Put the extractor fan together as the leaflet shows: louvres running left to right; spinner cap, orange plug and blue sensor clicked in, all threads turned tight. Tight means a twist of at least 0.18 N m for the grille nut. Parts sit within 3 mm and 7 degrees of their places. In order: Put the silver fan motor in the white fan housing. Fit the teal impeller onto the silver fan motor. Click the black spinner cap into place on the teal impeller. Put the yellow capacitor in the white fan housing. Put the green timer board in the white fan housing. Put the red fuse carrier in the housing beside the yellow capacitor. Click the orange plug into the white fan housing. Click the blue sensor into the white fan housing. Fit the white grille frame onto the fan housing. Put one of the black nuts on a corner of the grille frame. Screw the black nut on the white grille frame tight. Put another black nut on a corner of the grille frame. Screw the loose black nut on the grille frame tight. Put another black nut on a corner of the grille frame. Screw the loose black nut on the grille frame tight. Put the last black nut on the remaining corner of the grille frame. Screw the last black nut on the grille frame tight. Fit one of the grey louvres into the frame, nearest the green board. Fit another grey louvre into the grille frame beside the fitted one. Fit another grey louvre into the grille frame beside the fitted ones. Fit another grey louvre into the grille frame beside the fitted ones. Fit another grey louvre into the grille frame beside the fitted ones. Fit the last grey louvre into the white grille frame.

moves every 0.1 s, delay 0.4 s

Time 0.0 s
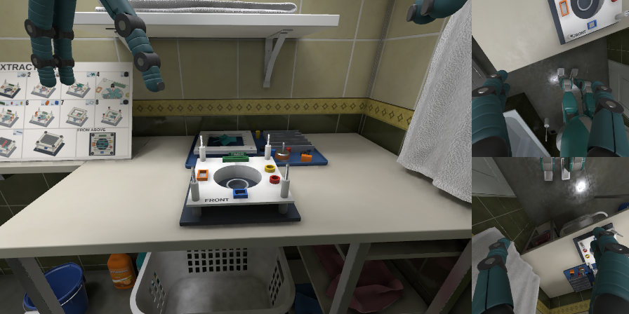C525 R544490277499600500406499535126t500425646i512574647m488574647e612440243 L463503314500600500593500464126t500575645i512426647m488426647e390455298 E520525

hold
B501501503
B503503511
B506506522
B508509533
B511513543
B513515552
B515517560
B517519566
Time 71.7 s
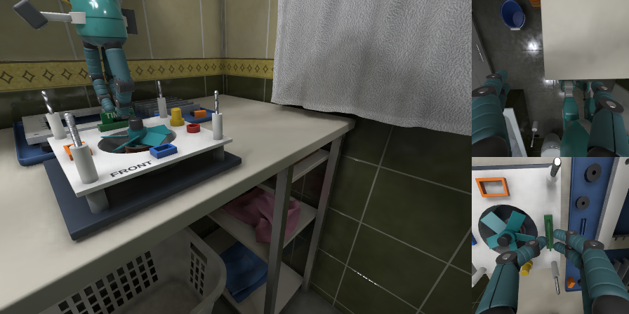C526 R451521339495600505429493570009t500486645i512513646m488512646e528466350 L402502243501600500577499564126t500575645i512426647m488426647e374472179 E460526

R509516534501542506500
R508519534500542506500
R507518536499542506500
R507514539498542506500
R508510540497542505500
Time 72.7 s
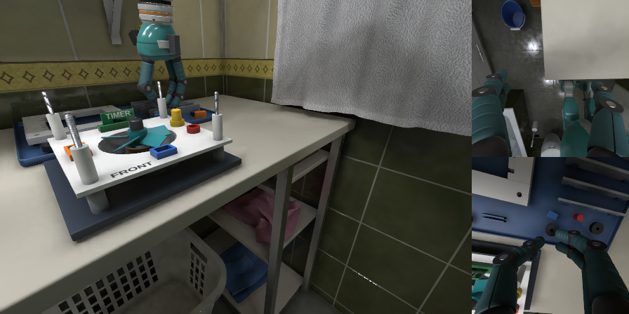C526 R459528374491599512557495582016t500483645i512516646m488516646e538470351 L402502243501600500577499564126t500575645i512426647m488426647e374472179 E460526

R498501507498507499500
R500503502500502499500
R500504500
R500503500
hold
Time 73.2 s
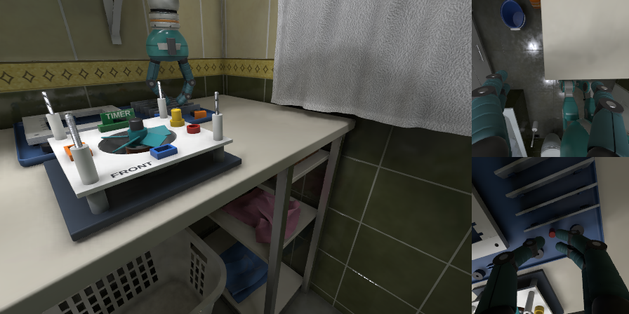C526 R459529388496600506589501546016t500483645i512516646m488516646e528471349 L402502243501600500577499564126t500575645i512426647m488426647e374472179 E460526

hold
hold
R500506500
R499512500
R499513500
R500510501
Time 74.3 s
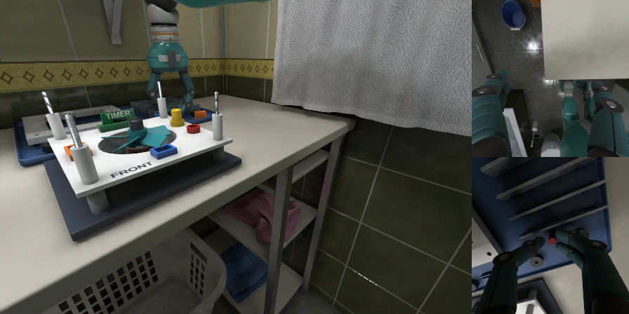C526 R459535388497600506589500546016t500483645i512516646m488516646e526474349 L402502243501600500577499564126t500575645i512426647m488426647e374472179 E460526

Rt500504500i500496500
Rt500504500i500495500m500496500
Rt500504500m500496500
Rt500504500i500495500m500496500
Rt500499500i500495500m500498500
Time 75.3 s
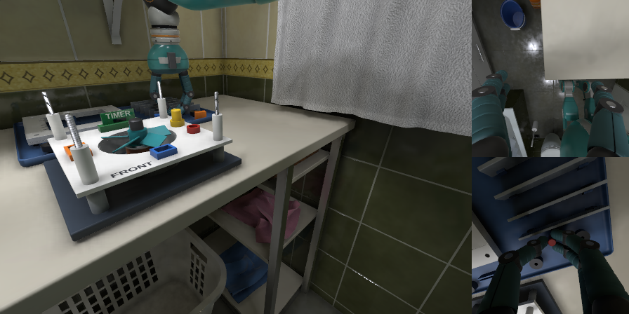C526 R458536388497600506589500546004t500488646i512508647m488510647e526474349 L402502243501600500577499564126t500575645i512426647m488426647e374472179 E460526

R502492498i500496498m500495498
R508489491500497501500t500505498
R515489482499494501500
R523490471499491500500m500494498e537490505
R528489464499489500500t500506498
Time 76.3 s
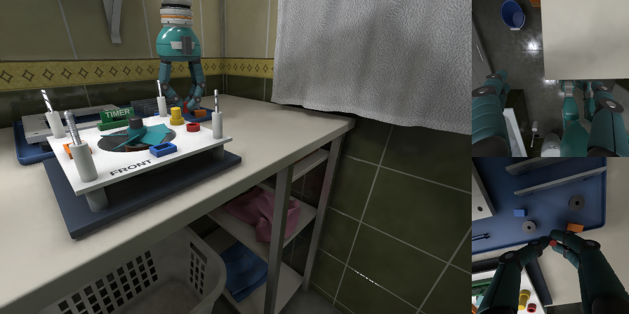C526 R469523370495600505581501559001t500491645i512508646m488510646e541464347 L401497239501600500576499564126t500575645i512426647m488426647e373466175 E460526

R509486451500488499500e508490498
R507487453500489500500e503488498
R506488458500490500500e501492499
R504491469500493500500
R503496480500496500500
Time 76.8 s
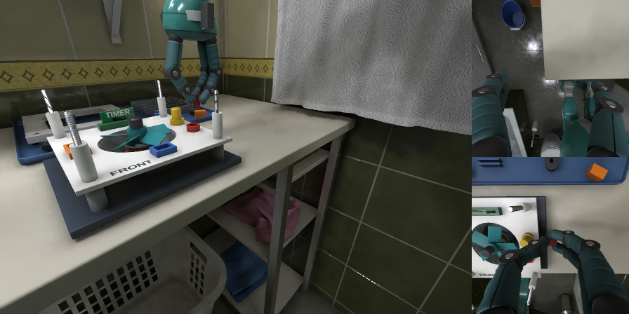C526 R479514345495600504565501576001t500491645i512508646m488509646e557458346 L401497239501600500576499564126t500575645i512426647m488426647e373466175 E460526

R501499491500498500500
R500503497
R499504500
R499503500
hold
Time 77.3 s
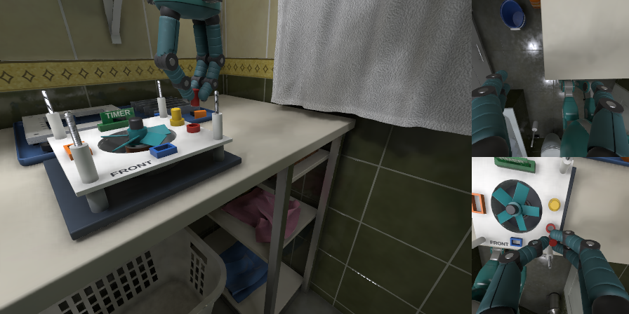C526 R483515332494600504554500584001t500491645i512508646m488509646e559460349 L402502243501600500577499564126t500575645i512426647m488426647e374472179 E460526

R500501500
hold
hold
hold
R497507502500500499500
R495514504500500498500
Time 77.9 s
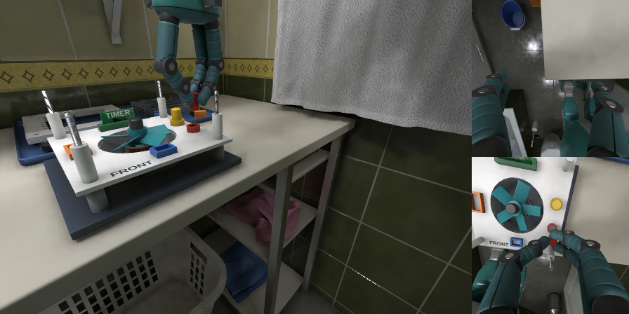C526 R482517332494600504554500584001t500491645i512508646m488509646e558461349 L402502243501600500577499564126t500575645i512426647m488426647e374471179 E460526

R496514503
R499511501
R500508500
R500507500
hold
hold
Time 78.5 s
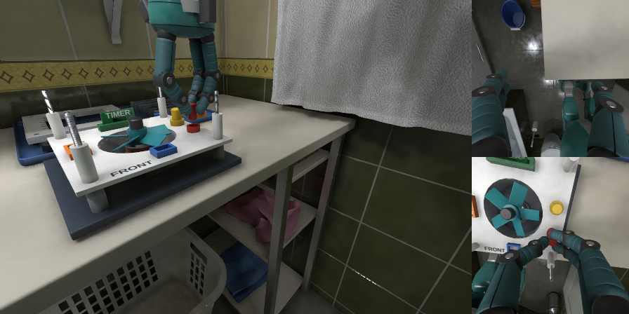C526 R481521333496600504554499584001t500491645i512508646m488509646e556463350 L402502243501600500577499564126t500575645i512426647m488426647e374472179 E460526

R500500500
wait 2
R500502500
R500504500t500505498i500497499m500495498
R500504500t500502499i500499499m500498499
Rt500499500i500501500m500501500
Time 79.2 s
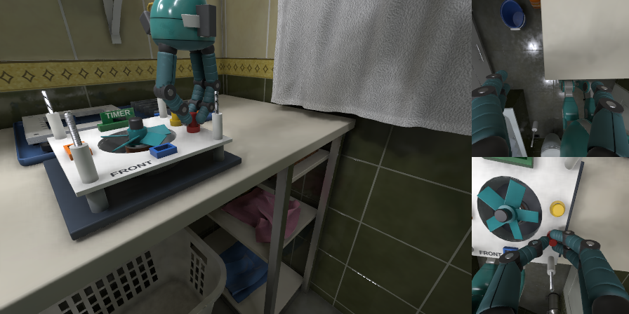C526 R481524333496600504554499584001t500491645i512508646m488509646e556465350 L402502243501600500577499564126t500575645i512426647m488426647e374471179 E460526

Rt500498500i500502500m500503500
Rt500497500i500504500m500504501
Rt500497500m500504501
Ri500503500m500505501
Ri500502500m500506501
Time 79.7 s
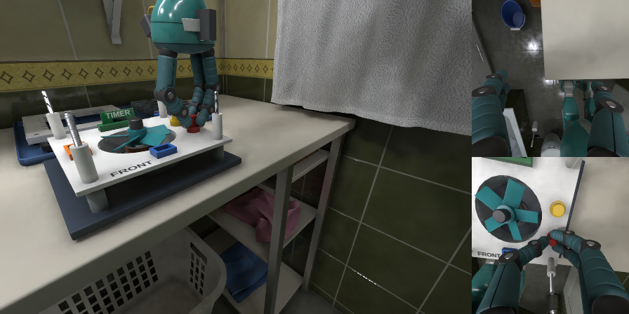C526 R481525333496600504554499584002t500490645i512508646m488509646e556465350 L402502243501600500577499564126t500575645i512426647m488426647e374472179 E460526

R500499501i500502500
R500490500m500506502
R500482501500497500500t500496500i500505501m500507502
R499482507500486499500m500503500
R499488513500473499500t500496500m500501500
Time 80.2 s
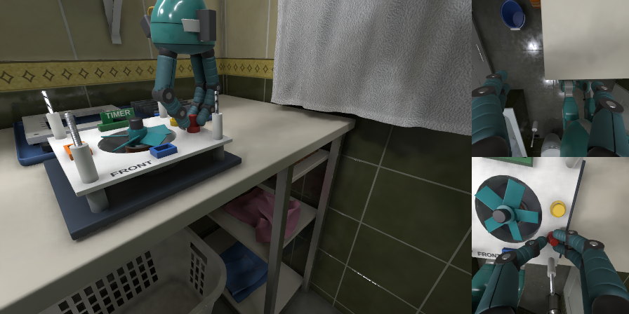C526 R481525333496600504554499584009t500486645i512512646m488511645e556465350 L402502243501600500577499564126t500575645i512426647m488426647e374472179 E460526

R499494517500465498500e501494499
R499499519500461498500e502498500
R498501519500459499500e501502500
R499503518500459498500e499502500
R498501519501459499500e499499500
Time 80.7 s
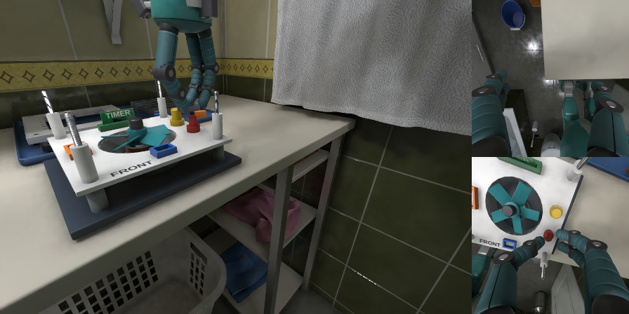C526 R481518336496600503536498593018t500482645i512517646m488518647e556463350 L402502243501600500577499564126t500575645i512426647m488426647e374471179 E460526

R499506518501459499500
R499506519501459499500
R498503520501459499500
R499505519500459499500
R499506518500459499500
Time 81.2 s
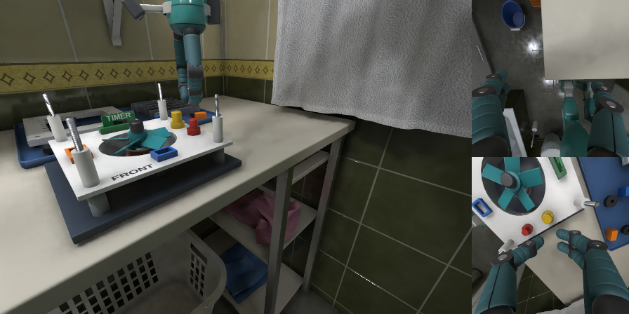C526 R480519346497600502463497593019t500481645i512517647m488518647e556463350 L402503243501600500577499564126t500575645i512426647m488426647e374472179 E460526

R498506518501459500500
R498505518501459500500
R498505518501459499500e494501501
R498506518501459499500e493499501
R498506518501459499500
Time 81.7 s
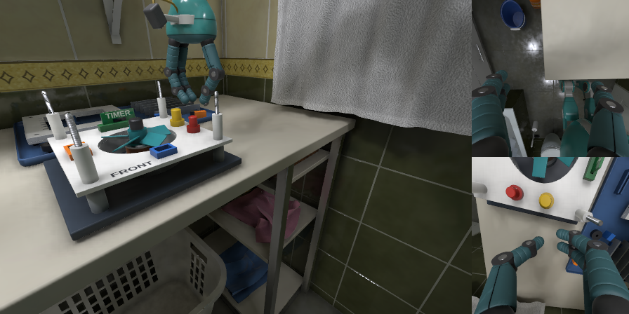C526 R479522356498600501409498541019t500481645i512517647m488518647e555465350 L402502243501600500577499564126t500575645i512426647m488426647e374472179 E460526

R498506518501459500500
R498507518500459500500
R498506518501459499500
R498505517501459499500
R498505517500459499500
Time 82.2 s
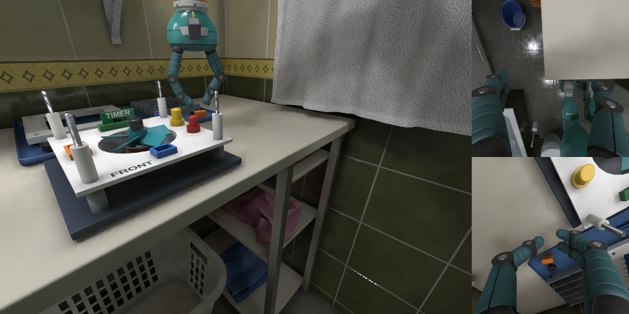C526 R478524366498600501406499466019t500481645i512517647m488518647e553466351 L402502243501600500577499564126t500575645i512426647m488426647e374471179 E460526

R498504519500459499500
R497503519500459500500e491499500
R497501518500460500500
R497501516500463499500
R497501512500471499500
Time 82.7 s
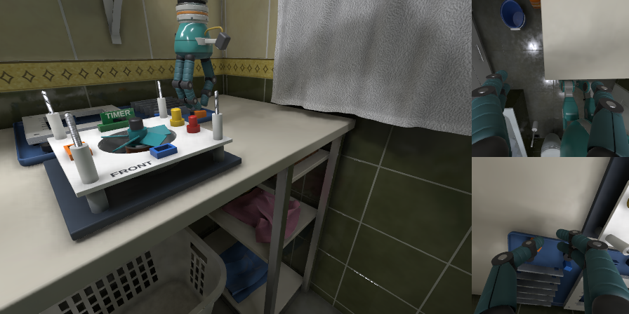C526 R477528376499600500456500410019t500481645i512517647m488518647e548469351 L402502243501600500577499564126t500575645i512426647m488426647e374472179 E460526

R498501509500481500500
R499502505501490500500
R500503501
R500503500
R501502500
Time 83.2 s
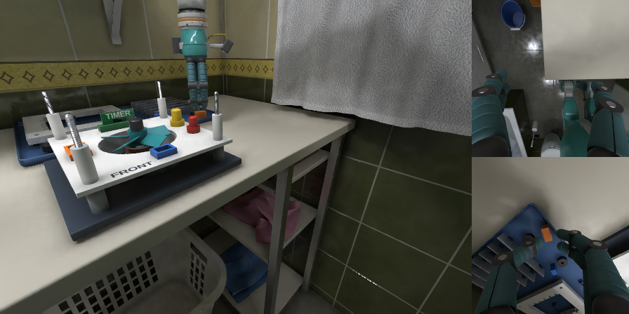C526 R475529385500600499522499403019t500481645i512517647m488518647e542470351 L402502243501600500577499564126t500575645i512426647m488426647e374472179 E460526

R500502500
hold
hold
hold
R501503500499496500500
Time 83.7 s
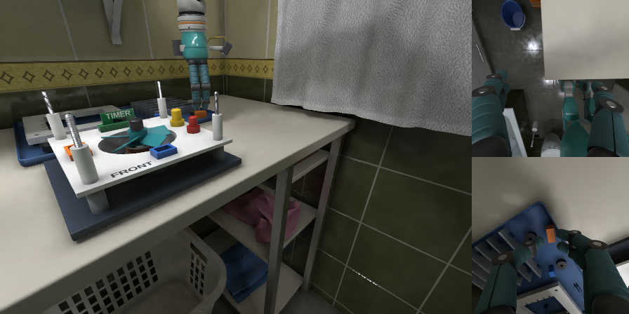C526 R475530386500600500531500405019t500481645i512517647m488518647e541471351 L402502243501600500577499564126t500575645i512426647m488426647e374472179 E460526

R501507499499492500500
R501510499500493500500
R500510500
R500506500
R500502500
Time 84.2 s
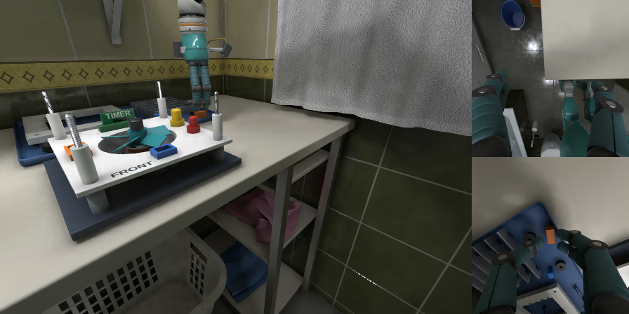C526 R475531386500600500535500406019t500481645i512517647m488518647e541471351 L402502243501600500577499564126t500575645i512426647m488426647e374472179 E460526

hold
Rt500503500i500496500m500496500
Rt500504500i500495500m500495500
Rt500504500i500495500m500495500
Rt500504500i500495500m500495500
Rt500499500i500499500m500494500
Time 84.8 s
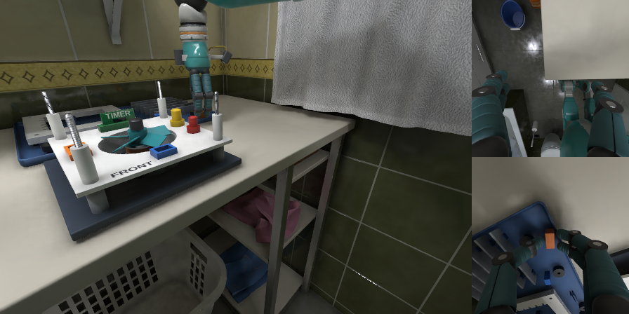C526 R475535386500600500539500408019t500481645i512517647m488518647e542473351 L402502243501600500577499564126t500575645i512426647m488426647e374472179 E460526

Rt500505498i500496498m500496498
Rt500511495i500492496m500493496
Rt500516493i500489495m500491495
hold
R500496500m500490496
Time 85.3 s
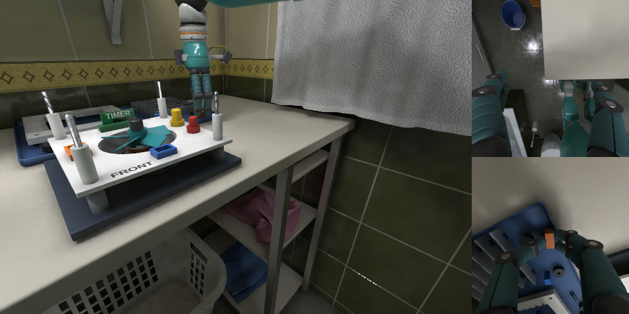C526 R475535386500600500539500408012t500484646i512513647m488513647e542473351 L402502243501600500577499564126t500575645i512426647m488426647e374472179 E460526

R500491498
R499488488500505501500
R499486477501510502500
R500486467501515502500
R499486461500518501500e513489500
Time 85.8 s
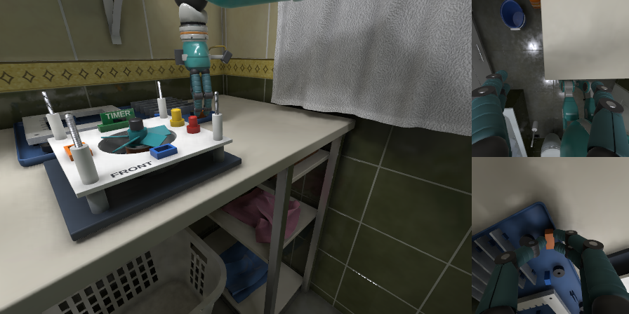C526 R475534386500600500539500408009t500486645i512512646m488512646e542472351 L402502243501600500577499564126t500575645i512426647m488426647e374472179 E460526

R497483459499520500500
R495480460498520499500
R493478461498520499500
R491479462499519498500
R488482461499519498500
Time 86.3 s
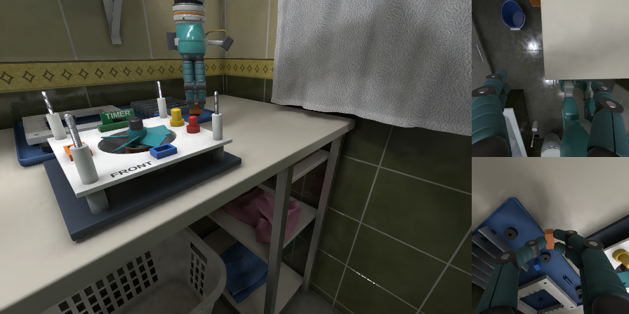C526 R475527372498600501519502402009t500486645i512512646m488512646e548468351 L402502243501600500577499564126t500575645i512426647m488426647e374472179 E460526

R485486462499520499500
R481492463499520500500
R479496463500520500500e474498499
R477499463500520500500e471498498
R476501463500520500500
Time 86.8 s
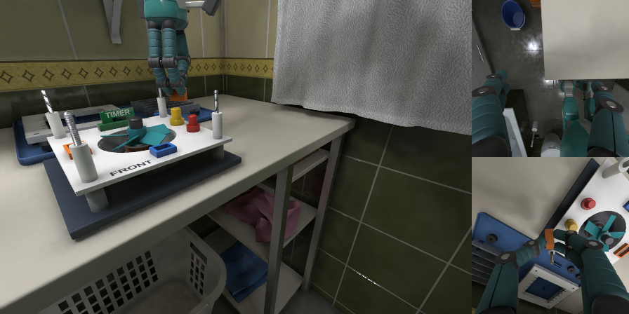C526 R471515351500600500482500402009t500486645i512512646m488512646e546464351 L401502243501600500577499564126t500575645i512426647m488426647e374471179 E460526

R477502464500519500500
R479501467500518500500
R483501474500514501500
R489501483500510501500
R495502491499505500500
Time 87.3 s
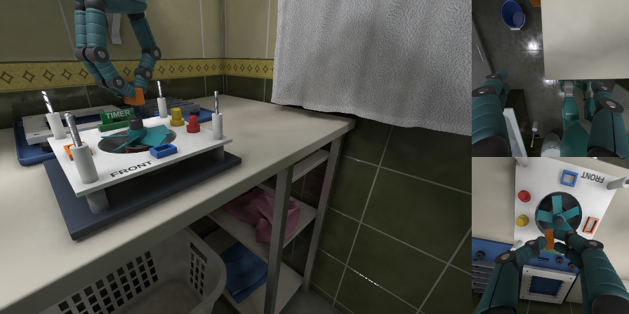C526 R460514330500600500447500415009t500486645i512512646m488512646e531464350 L402502243501600500577499564126t500575645i512426647m488426647e374472179 E460526

R498504497
R500504500
R500503501
hold
R500501500
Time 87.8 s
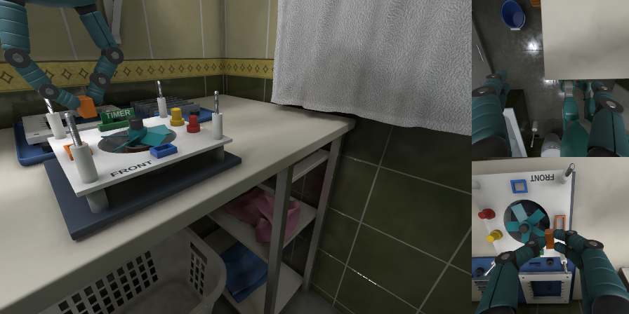C526 R452514318500600500430500429009t500486645i512512646m488512646e520465348 L402502243501600500577499564126t500575645i512426647m488426647e374472179 E460526

hold
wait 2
R499503496501500501500
R498507493
R498508491500501501500
R498507491500501502500
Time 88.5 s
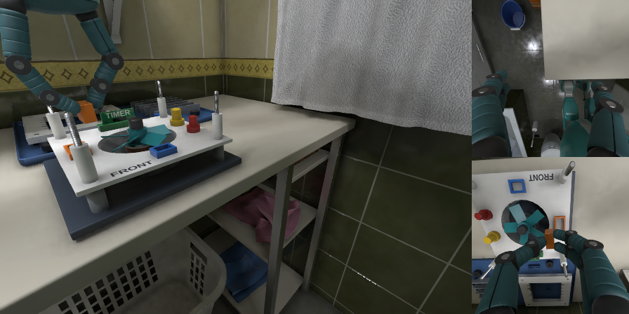C526 R452516318500600499430500429009t500486645i512512646m488512646e520466348 L402502243501600500577499564126t500575645i512426647m488426647e374471179 E460526

R497507491500501502500
R497507492
R498507495500500501500
R500506498
R500506500
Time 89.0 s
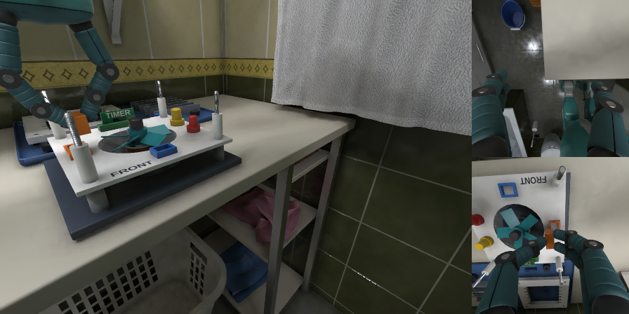C526 R451519314498600500429499430009t500486645i512512646m488512646e519467347 L402502243501600500577499564126t500575645i512426647m488426647e374471179 E460526

R500506501
R500504500
hold
hold
R500504500t500520490i500484493m500484493
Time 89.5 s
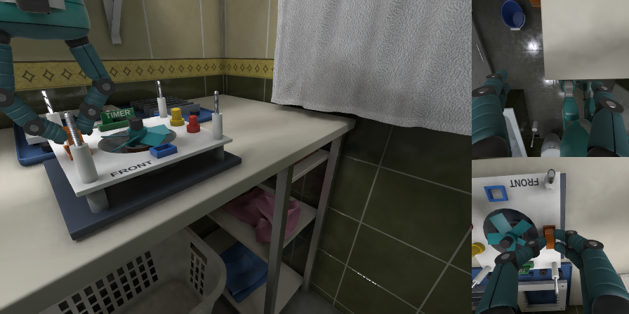C526 R450522312496600500429498430009t500486645i512512646m488512646e518470347 L402502243501600500577499564126t500575645i512426647m488426647e374472179 E460526

R500505500t500525487i500480491m500481491
R500507501t500525486i500480490m500480490
R500509501m500480491
R500510501i500479490
R500511501e500501500
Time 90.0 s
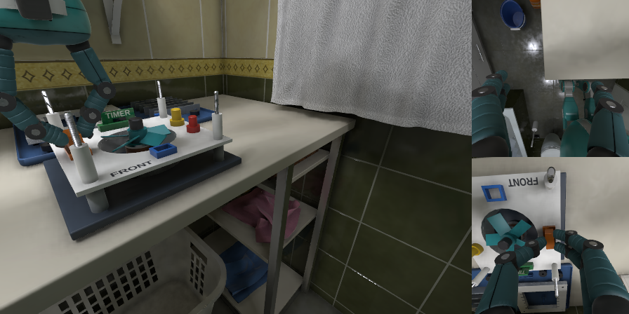C526 R450523312496600500429497430008t500486644i512512646m488512646e518470347 L402502243501600500577499564126t500575645i512426647m488426647e374472179 E460526

R501511501
R501509500
R501510500
hold
hold
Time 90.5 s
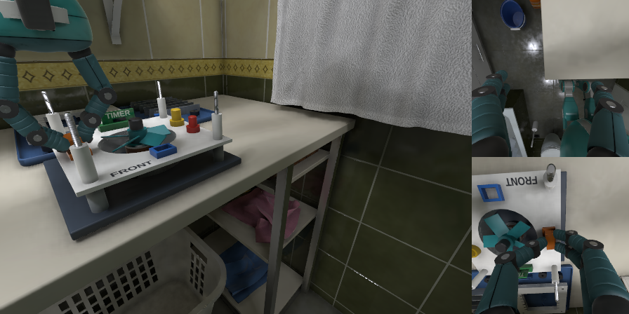C526 R450525312496600500429497430007t500487643i512512646m488512646e518471347 L402502243501600500577499564126t500575645i512426647m488426647e374472179 E460526

R501504500
R501500500
R500498500
R500498500
R500498500
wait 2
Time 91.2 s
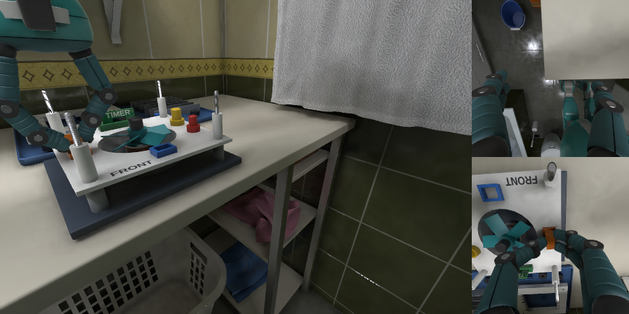C526 R450524312496600500429497430008t500487643i512512646m488512646e519470347 L401502243501600500577499564126t500575645i512426647m488426647e374472179 E460526

R500499500
R501500500t500519491i500484493m500484493
Rt500507497i500494498m500494498
Rt500499500i500501500m500501500
R500501500t500498500i500502500m500502500
Rt500497500i500503500m500503500
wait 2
Ri500502500m500502500
R500499500t500499501i500502500m500502500
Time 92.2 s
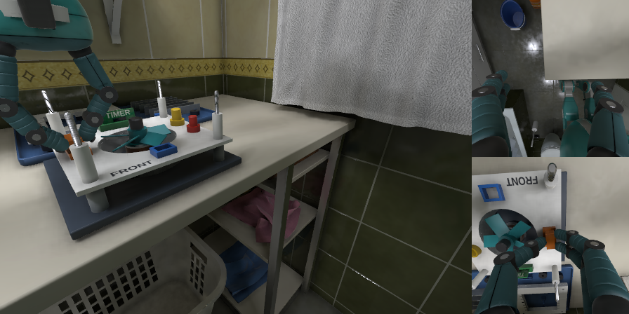C526 R450524312496600500429497430012t500485644i512514646m488514647e519470347 L402502243501600500577499564126t500575645i512426647m488426647e374471179 E460526

R500492500t500498501i500502500m500502500
R500485501500502500500t500501501i500499500m500498500
R500484509500508500500t500502499i500497499m500496499
R500486517501516500500t500501500i500498500m500498500
R500490523501521501500t500504499i500497499m500497499
R500494525501523501500t500500501i500500501m500500501
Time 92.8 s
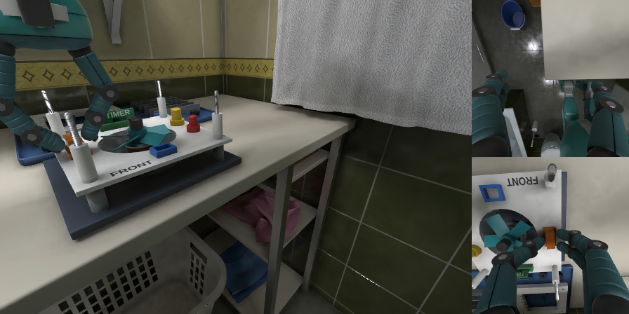C526 R450523312496600500429498430018t500482645i512517646m488518647e519469347 L402502243501600500577499564126t500575645i512426647m488426647e374471179 E460526

R501497526501524501500t500502499i500498499m500497499
R501498525502524501500t500498501i500501501m500501501
R501499525502523501500m500501500
R500499526502523502500
R501499526502524502500e509496502
